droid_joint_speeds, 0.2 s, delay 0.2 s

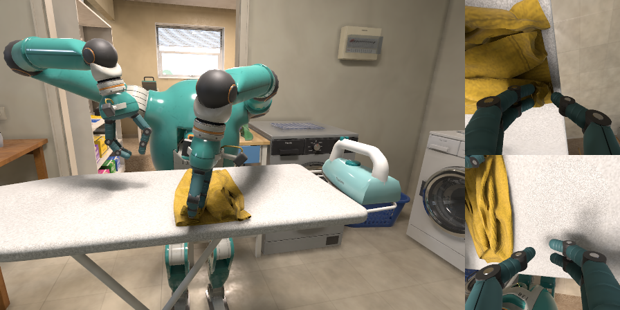R joints 148 89 -102 119 -57 77 -31, 428 -196 986, 1 23 -97, -6 -97 -23, 20, tips 0 -19 145, 12 18 146, -12 18 146. L joints 136 20 -111 36 -41 81 24, 627 -59 918, -5 -18 -98, 97 -24 -1, 23, tips 0 21 145, 12 -20 146, -12 -19 146. Torso joints 368. Camera 1114 -94 1165, -94 22 -28, 22 98 2

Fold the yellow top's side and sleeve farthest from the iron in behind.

[0.00, 0.00, 0.00, 0.00, 0.00, 0.00, 0.00, 0.84, 0.000, 0.000, 0.000, 0.000, 0.000, 0.000, 0.000, 0.000, 0.000, 0.07, 0.06, 0.10, 0.03, -0.06, 0.07, -0.49, 0.82, 0.000, 0.000, 0.000, 0.000, 0.000, 0.000, 0.000, 0.000, 0.000, 0.000]
